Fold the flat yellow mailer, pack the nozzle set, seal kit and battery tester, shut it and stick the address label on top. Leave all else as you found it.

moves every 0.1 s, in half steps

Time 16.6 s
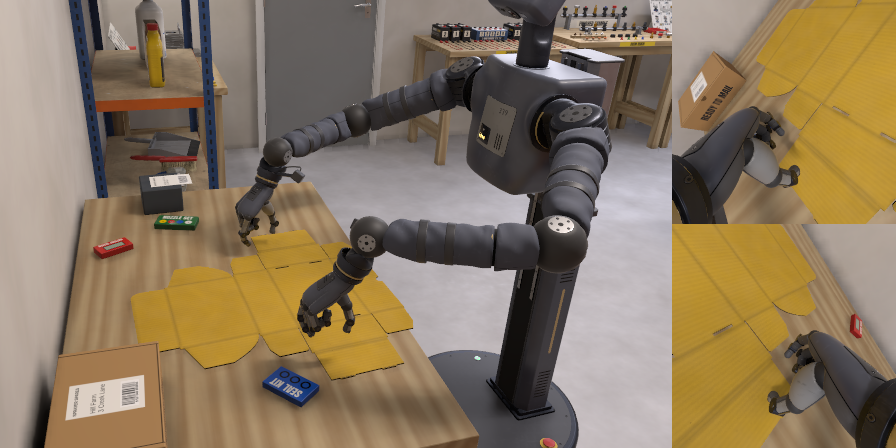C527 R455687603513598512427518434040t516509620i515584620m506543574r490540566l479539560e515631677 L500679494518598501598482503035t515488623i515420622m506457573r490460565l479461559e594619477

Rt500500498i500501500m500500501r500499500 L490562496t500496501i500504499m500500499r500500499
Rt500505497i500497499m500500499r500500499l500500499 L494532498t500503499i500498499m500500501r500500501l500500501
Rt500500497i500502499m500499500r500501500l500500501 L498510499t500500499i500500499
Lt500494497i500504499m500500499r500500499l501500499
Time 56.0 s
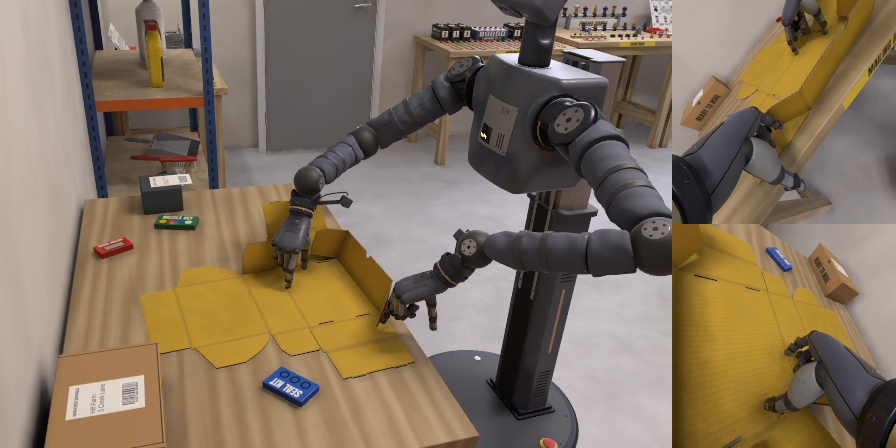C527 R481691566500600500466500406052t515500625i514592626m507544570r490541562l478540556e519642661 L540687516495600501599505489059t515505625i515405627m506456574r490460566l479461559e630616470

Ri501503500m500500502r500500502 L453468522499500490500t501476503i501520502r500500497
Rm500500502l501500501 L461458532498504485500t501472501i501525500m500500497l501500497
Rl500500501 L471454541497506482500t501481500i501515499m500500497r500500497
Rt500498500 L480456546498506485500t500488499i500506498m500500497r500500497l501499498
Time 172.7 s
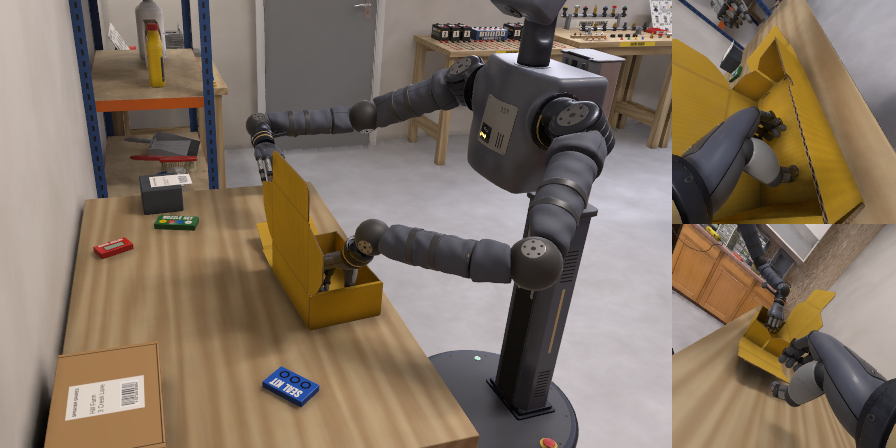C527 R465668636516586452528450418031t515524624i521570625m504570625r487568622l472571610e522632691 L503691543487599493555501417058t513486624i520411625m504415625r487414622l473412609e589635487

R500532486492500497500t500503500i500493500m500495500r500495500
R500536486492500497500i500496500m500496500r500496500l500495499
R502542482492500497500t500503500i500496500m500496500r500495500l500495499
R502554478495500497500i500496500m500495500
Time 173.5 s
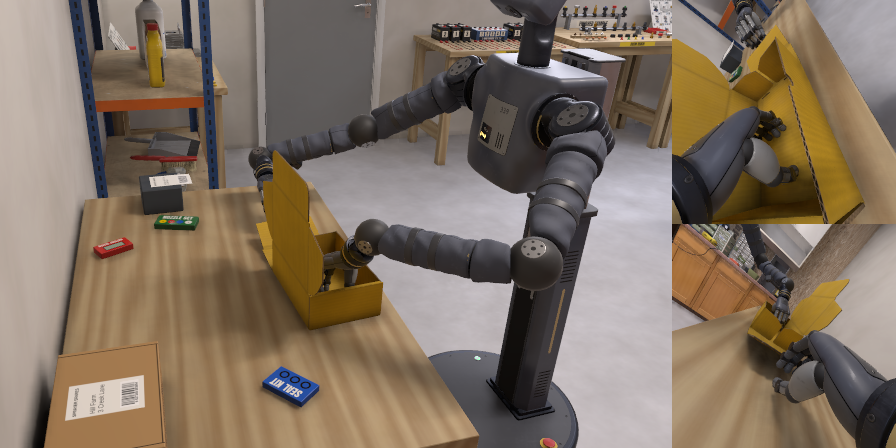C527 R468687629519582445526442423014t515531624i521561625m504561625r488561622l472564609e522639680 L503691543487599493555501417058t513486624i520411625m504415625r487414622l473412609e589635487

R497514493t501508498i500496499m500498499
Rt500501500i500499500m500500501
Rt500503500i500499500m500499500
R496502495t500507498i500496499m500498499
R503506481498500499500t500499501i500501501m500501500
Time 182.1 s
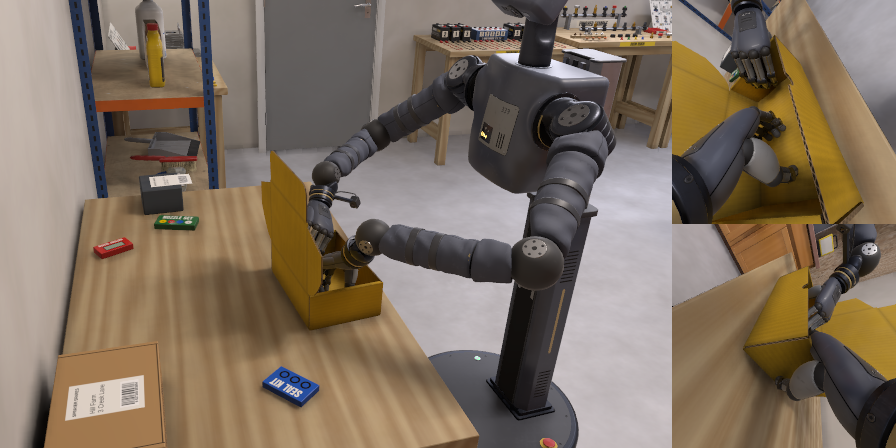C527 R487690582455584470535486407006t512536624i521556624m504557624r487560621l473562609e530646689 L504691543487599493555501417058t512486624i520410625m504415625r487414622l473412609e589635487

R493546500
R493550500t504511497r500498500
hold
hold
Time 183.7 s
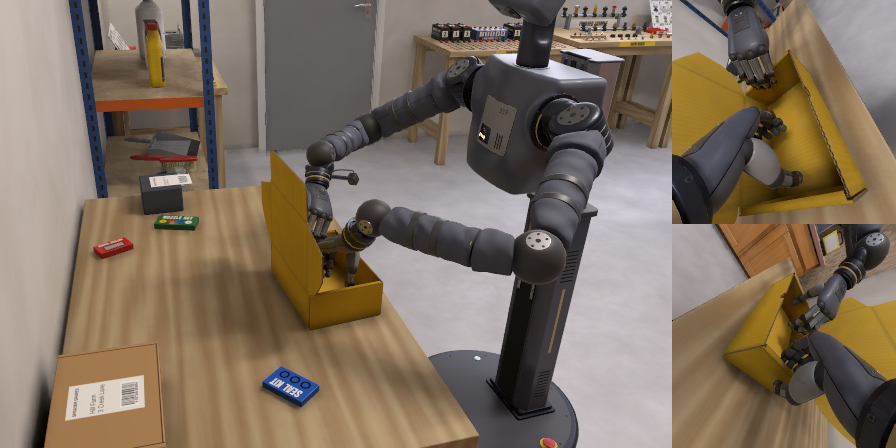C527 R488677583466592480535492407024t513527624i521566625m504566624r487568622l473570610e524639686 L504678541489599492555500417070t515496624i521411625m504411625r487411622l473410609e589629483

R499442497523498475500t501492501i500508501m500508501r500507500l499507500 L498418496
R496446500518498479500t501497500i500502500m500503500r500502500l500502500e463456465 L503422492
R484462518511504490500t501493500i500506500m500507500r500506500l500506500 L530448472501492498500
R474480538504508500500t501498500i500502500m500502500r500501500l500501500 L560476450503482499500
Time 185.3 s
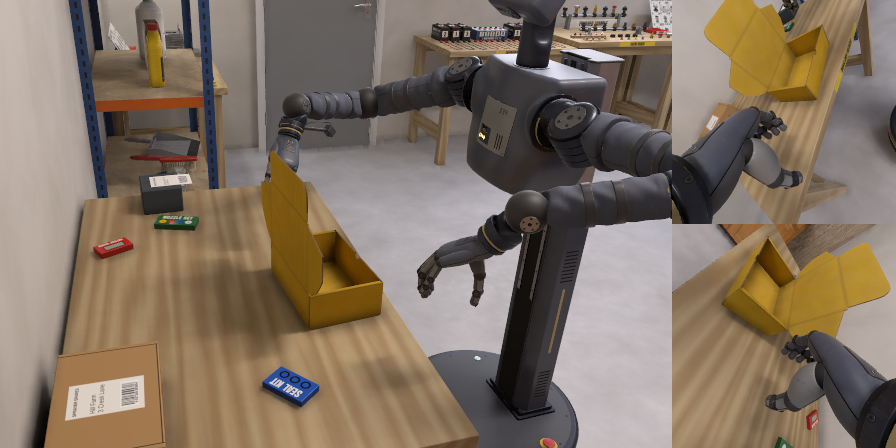C527 R466659615466594496513500401072t515504625i521591626m504590625r488591621l473592608e524625701 L560656494497600497592501460070t515496624i521411625m504411625r487410622l472409608e658586476

R469490544500510504500t500494500i500505500m500505500r500506500l500505498 L583490429505474496500
R474492541500508504500m500503500r500504500 L580490430504476498500
R484494525500506504500 L568492441502480497500
L551496457502486497500
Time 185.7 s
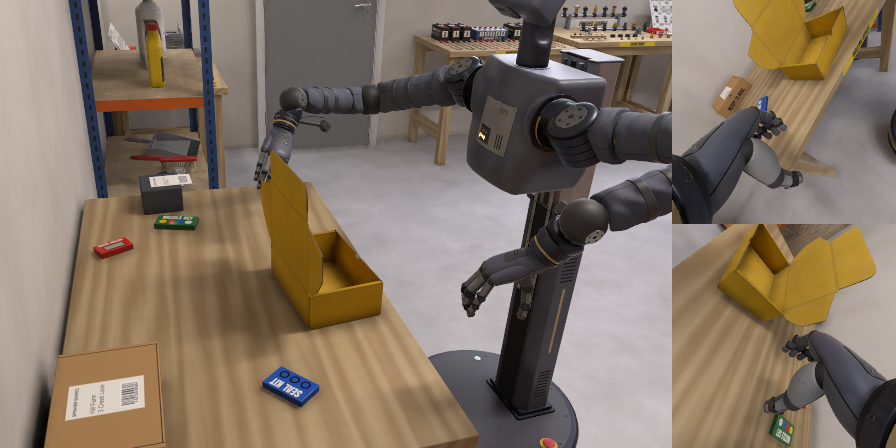C527 R460657623463593497508500400082t515498625i521595626m504595625r487596621l473597606e526623705 L575654481499600499597501475070t515496624i521411625m504411625r487410622l472409608e671575486

L527498477501492498500
L509500489
hold
hold
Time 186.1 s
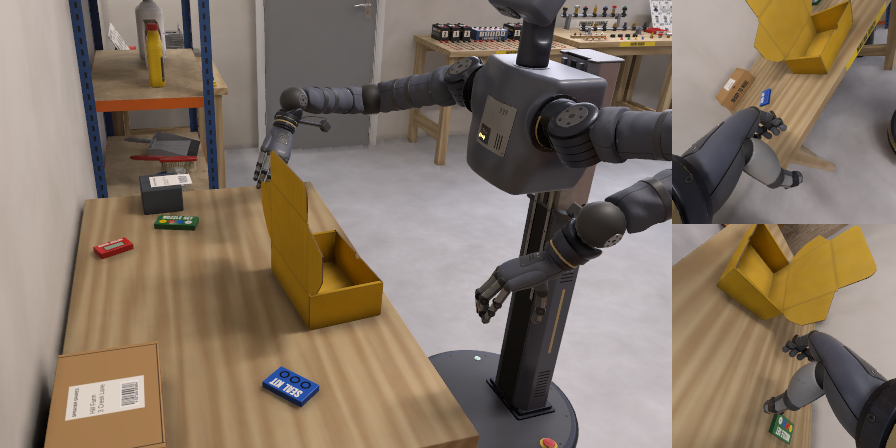C527 R460657623462593498507500400083t515497625i521595626m504596625r487596621l473597606e526623705 L580654477500600500598500481070t515496624i521411625m504411625r487410622l472409608e674574488

R500500500
hold
R502500501
R503498502 L502500501
hold
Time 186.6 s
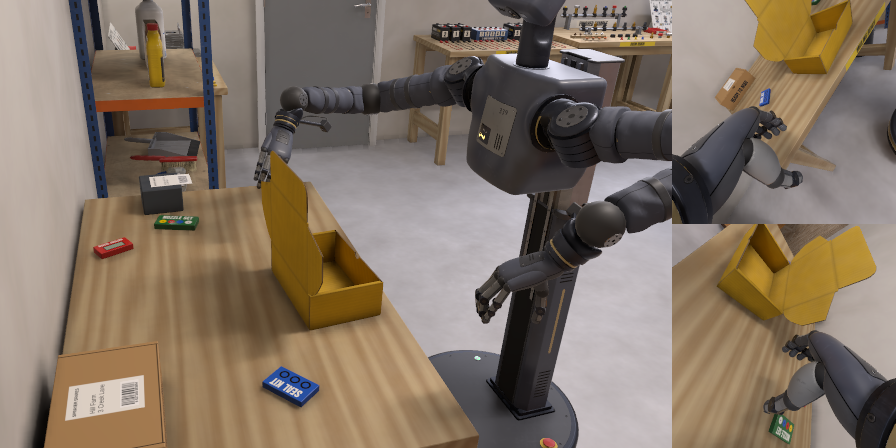C527 R460657623462593498507500400083t515497625i521595626m504596625r487596621l473597606e527623706 L580654477500600500598500480070t515496624i521411625m504411625r487410622l472409608e674574488

R502498501 L502498501
hold
hold
B499500499
B493500491
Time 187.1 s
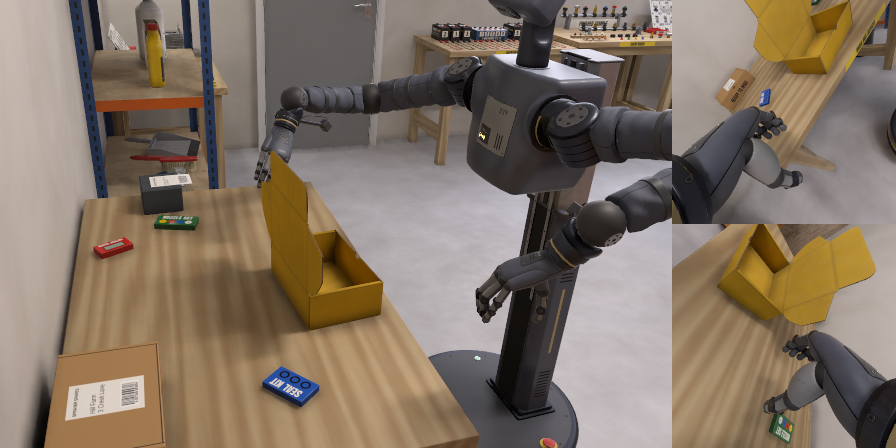C527 R460657623462593498507500400083t515497625i521595626m504596625r487596621l473597606e527623706 L580653477500600500598500480070t515496624i521411625m504411625r487410622l472409608e674574488

B480500476
R505498503 L503498502 B466501455
R509494508 L506496506 B454503434
B447505423
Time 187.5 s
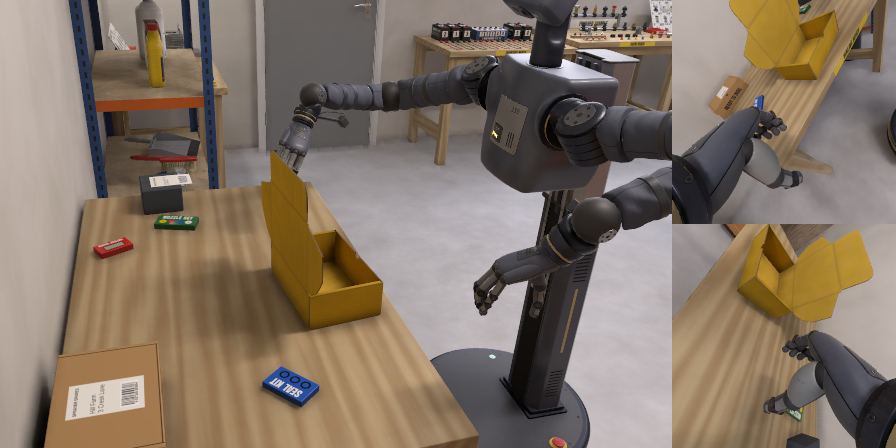C527 R474657642462593501498501400083t515498625i521595626m504596625r487597621l473597606e548623718 L580654485500600500596500472070t515496624i521411625m504411625r487410622l472409608e675574487

R504498505 L500498504 B443505421
R500500500 B443506425
B447505431
B456504443
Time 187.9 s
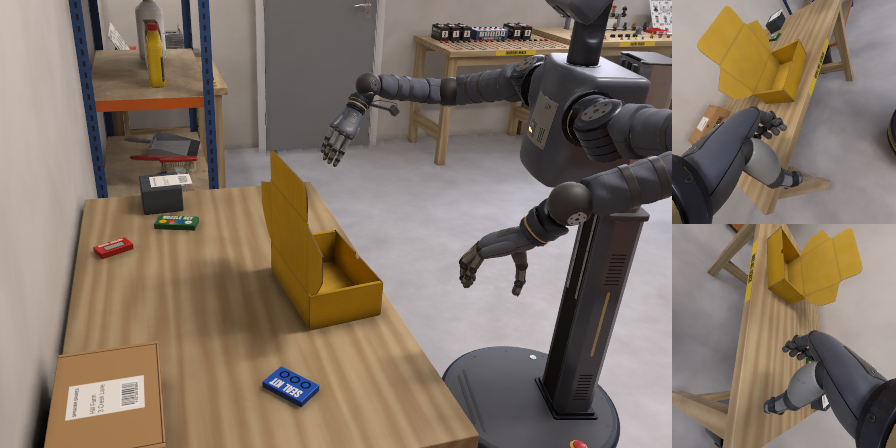C527 R508656679463593509477500403083t515498625i521595626m504596625r487597621l473597606e596623737 L578653503500600500588500452070t515496624i521411625m504411625r487410622l472409608e670574485

L499502497 B468503460
R493504496 B482503478
L495504497 B496502495
R492504495 B509502506
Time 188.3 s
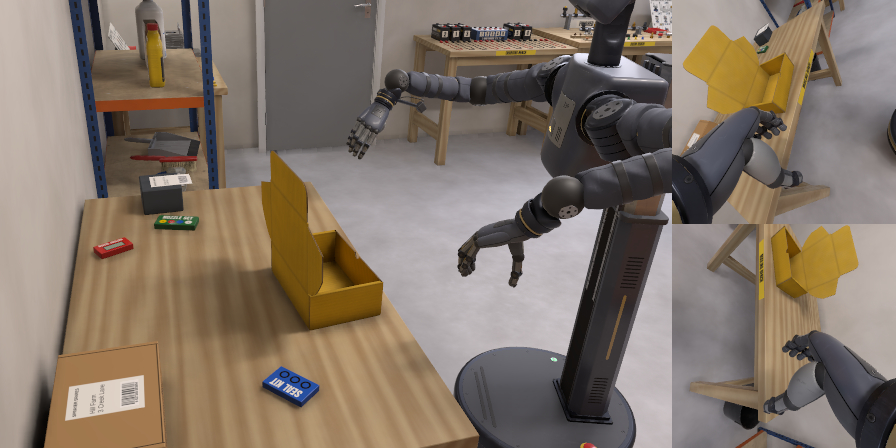C527 R523656690464592512469500405083t515498625i521595626m504596625r487597621l473597606e615623741 L579653509500600500584500445070t515496624i521411625m504411625r487410622l472409608e669574484

L497502498 B519503509
B527503510
B535503510
B543502510
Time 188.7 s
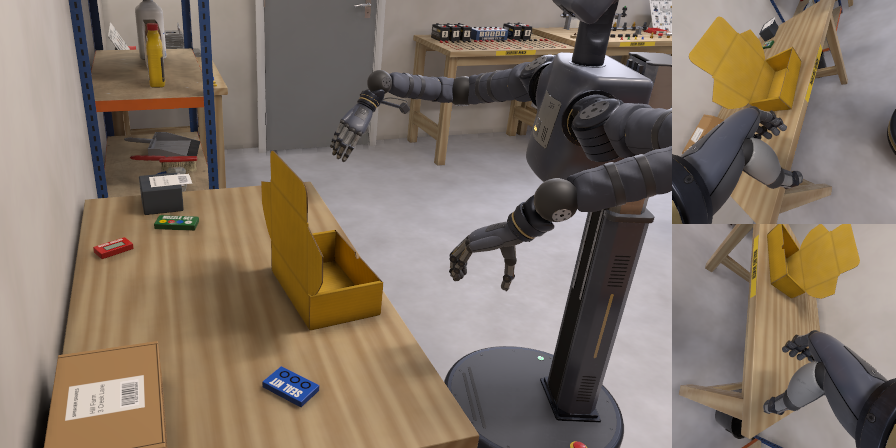C527 R509656684463592510473500404083t515498625i521595626m504596625r487597621l473597606e598623739 L573653506500600500586500449070t515496624i521411625m504411625r487410622l472409608e664574485

B551502513
B557503517
B562503520
B566502519
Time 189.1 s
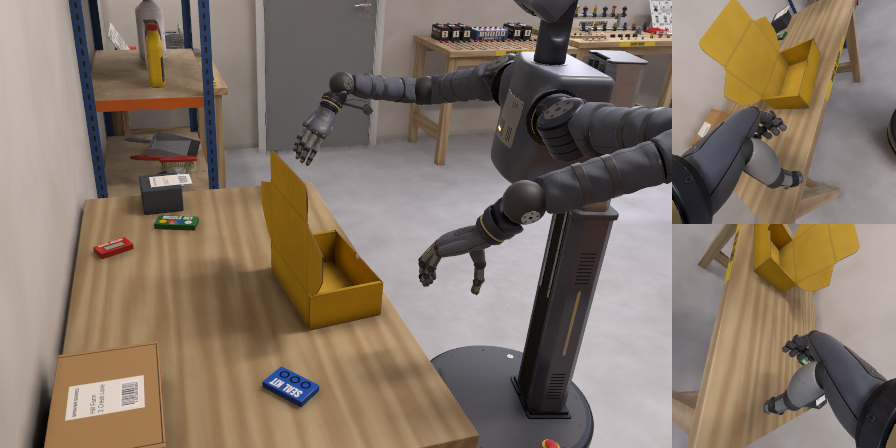C527 R485657675463593508479500402083t515498625i521595626m504596625r487597621l473597606e567623735 L559653501500600500589500454070t515496624i521411625m504411625r487410622l472409608e649574485

B569502518
R498502499 L500500500 B571502521
B571502522
B570501521
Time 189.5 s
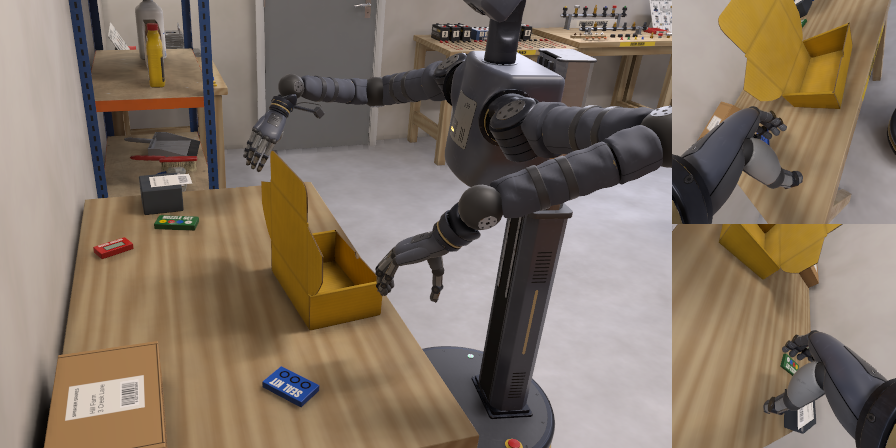C527 R451657661463593505486500401083t515498625i521595626m504596625r487597621l473597606e528623726 L538653493500600500592500461070t515496624i521411625m504411625r487410622l472409608e629574484

B568501520
B565501520
R502498501 B560501519
B554500516
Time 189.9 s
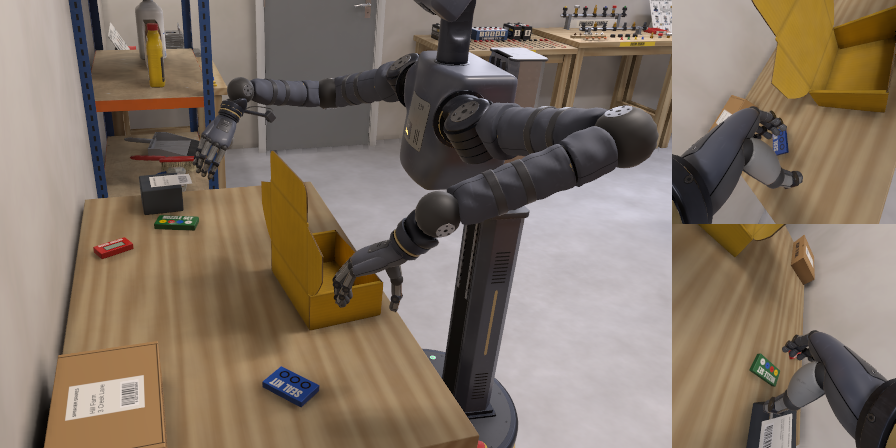C527 R419657645462593503494500400083t515498625i521595626m504596625r487597621l473597606e492623716 L519654484500600500595500468070t515496624i521411625m504411625r487410622l472409608e611574482

B547500514
B539500513
B531500511
B523499506
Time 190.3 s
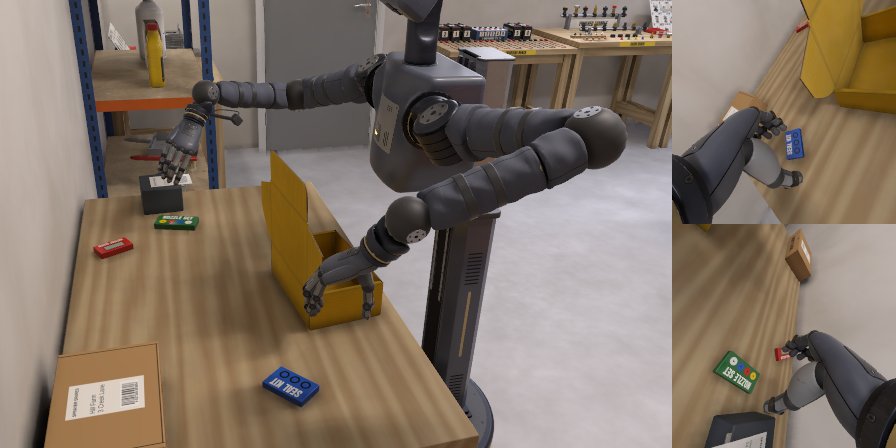C527 R398657632462593501499500400083t515498625i521595626m504596625r487597621l473597606e471623709 L505654476500600500596500472070t515496624i521411625m504411625r487410622l472409608e599574480

B514499503
hold
hold
hold
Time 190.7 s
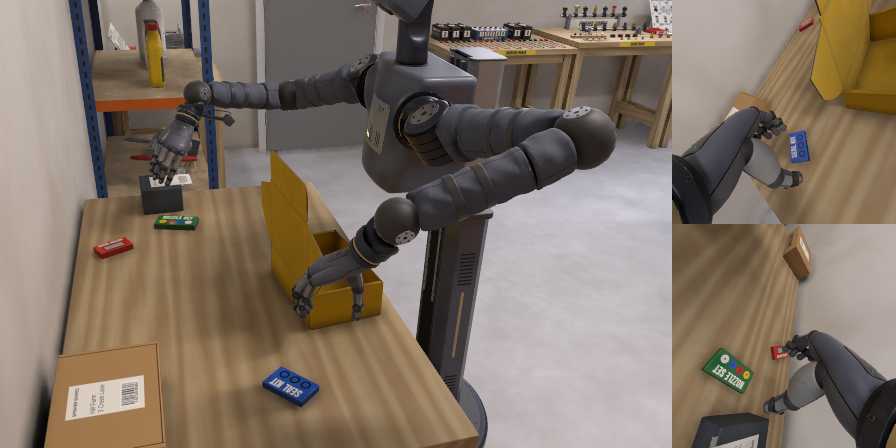C527 R394657631462593501499500400083t515498625i521595626m504596625r487597621l473597606e467623708 L502654475500600500596500473070t515496624i521411625m504411625r487410622l472409608e596574479

R502498501
hold
hold
hold
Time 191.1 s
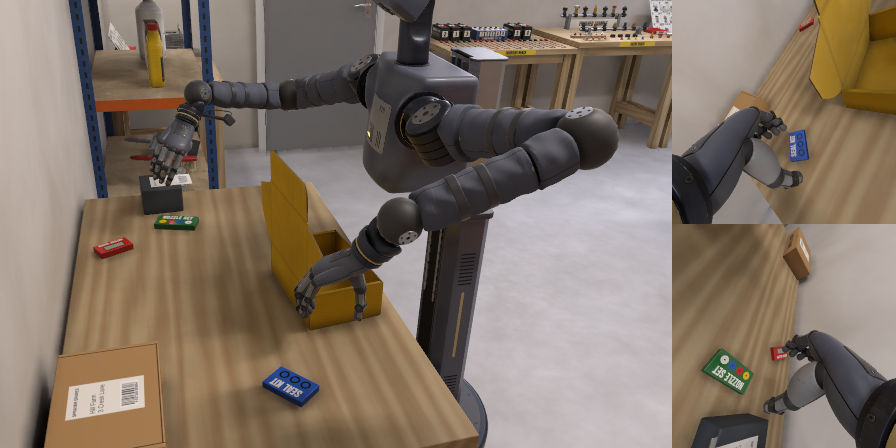C527 R394657630462593500499500400083t515498625i521595626m504596625r487597621l473597606e467623707 L502654475500600500596500473070t515496624i521411625m504411625r487410622l472409608e597574479

hold
R502522501t500499500i500501500r500499500l500499500 B500500500
R500548500t500503500i500499500m500499500r500497500l500498501
R501574498t500501500i500498500m500498500
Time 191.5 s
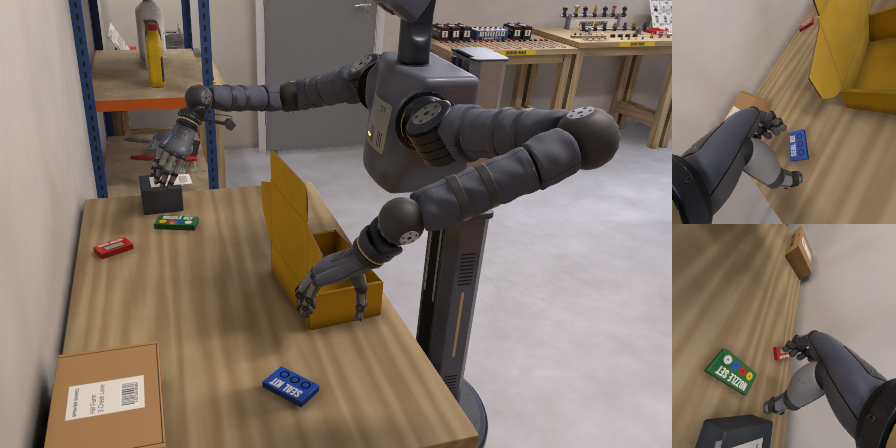C527 R395661630462593500499500400083t515497625i521596626m504596625r487596621l473596606e468624707 L503654475500600500596500473070t515496624i521411625m504411625r487410622l472409608e597574479

R503586499i500499500m500499500r500497500l500497501
R504594500t500506501i500497500m500497500r500498500
R502590501t500502500i500497500m500495500r500496500l500497501
R502576501
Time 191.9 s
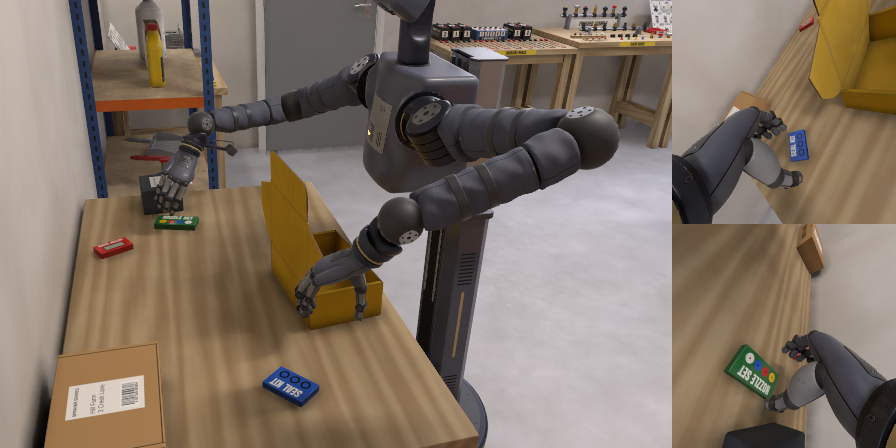C527 R395678630462593500499500400077t515501625i521593626m504593625r488593621l473593607e470631706 L503653475500600500596500473070t515496624i521411625m504411625r487410622l472409608e597574479

R502560501t500503499i500497500m500495500r500495500l500496502
R500546500t500501499i500497500
R500532500t500502500i500497500
R500518500t500503500i500497500m500499500
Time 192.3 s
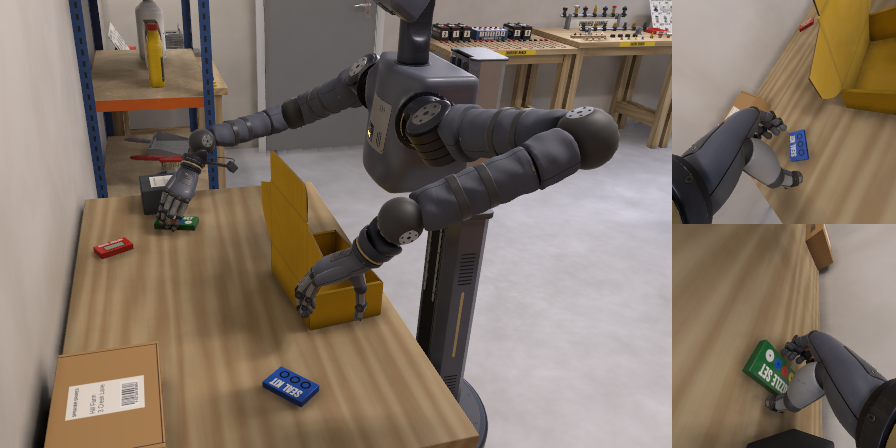C527 R395691631462593500499500400070t515503625i521589626m504588625r488587621l473589609e471635704 L503654475500600500596500473070t515496624i521411625m504411625r487410622l472409608e597574479

Rt500504500i500499500m500498500
Rt500509500i500497500m500497500
Rt500509500i500496500m500496500r500495500l500495500
Rt501512500i500493500m500495500r500494500l500494500
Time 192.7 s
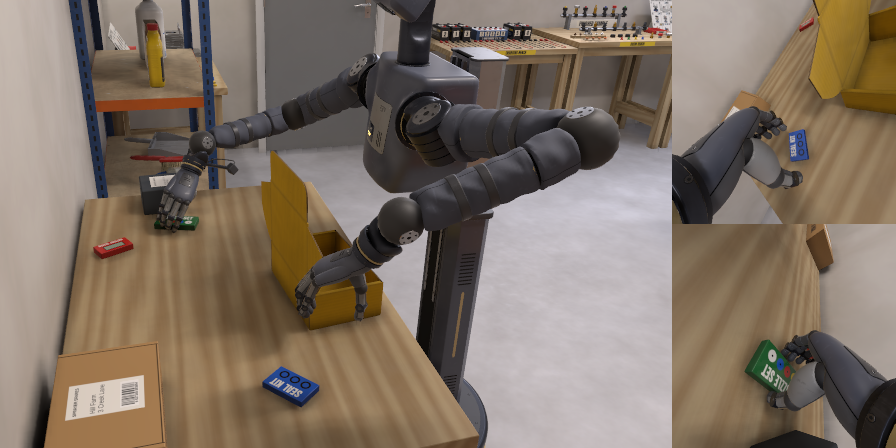C527 R395691630462593500499500400060t515511625i521587626m504585625r488586621l473588610e471636704 L503654475500600500596500473070t515496624i521411625m504411625r487410622l472409608e597574479

Rt501512499i500491500m500494499r500493500l499494500
Rt501511498i500490499m500493499r500494500l499495499
Rt500511498i500491499m500491499r500494500l499495500
Rm500491499r500495500l500496500
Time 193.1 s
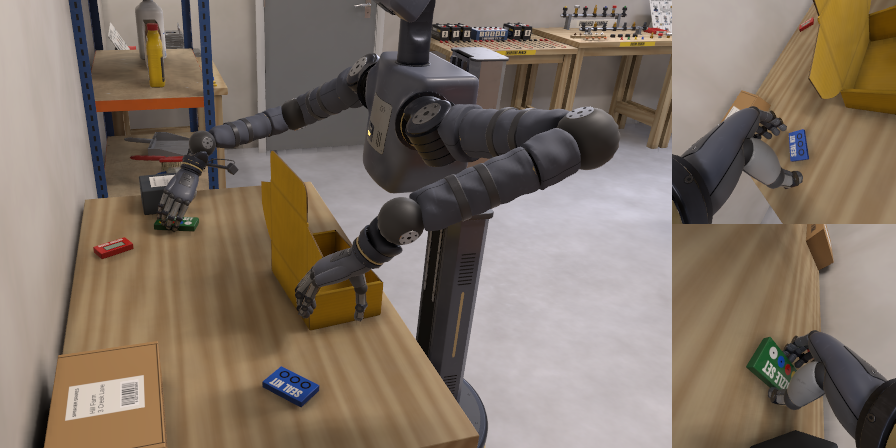C527 R395691630462593500499500400052t516515624i521582625m504582625r488578621l472579609e471636704 L503654475500600500596500473070t515496624i521411625m504411625r487410622l472409608e597574479

Rt500513498i500492500r500496500l500497500
hold
Ri500493500
R499496502
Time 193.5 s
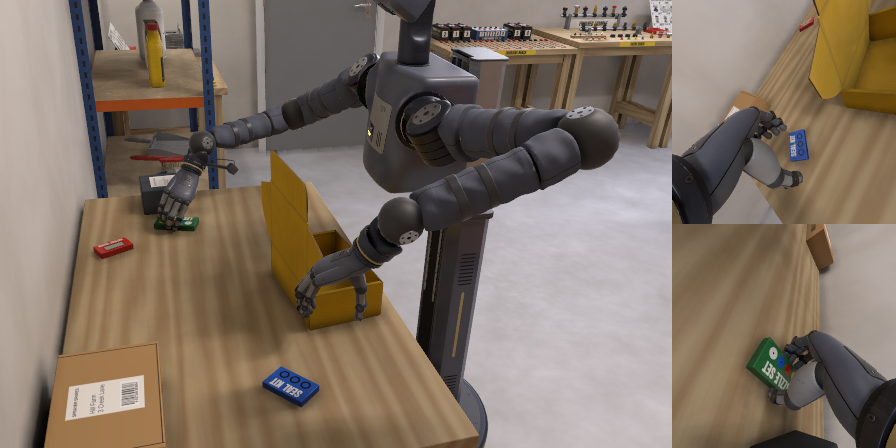C527 R395691630462593500499500400051t516515624i521582625m503581625r488576622l473576609e471636704 L503654475500600500596500473070t515496624i521411625m504411625r487410622l472409608e597574479

R499472502
R500442500
R501414498
R506398499t499514498m501493499e489458517
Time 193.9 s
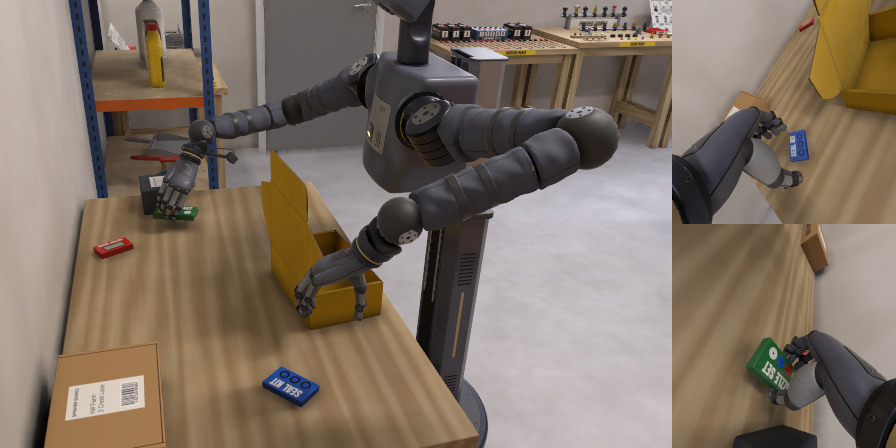C527 R395681630462593500499500400051t516515624i521581626m503581625r488576622l473576609e470632706 L503654475500600500596500473070t515496624i521411625m504411625r487410622l472409608e597574479

R518394497500498500500e493454522
R539406494498496499500
R571440488499494497500
R597470486501494498500
